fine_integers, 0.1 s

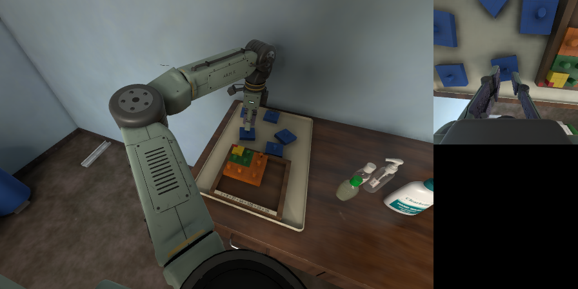R 776 94 65, 0 0 -100, -100 -7 0, 23. Base. Camera 231 27 516, 65 23 -73, 34 -94 0
77559,9437,6519,23008,-21356,-5,2265,0,0,0

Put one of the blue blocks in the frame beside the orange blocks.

77557,9428,6192,22995,-21352,-13,2266,-4,-5,0
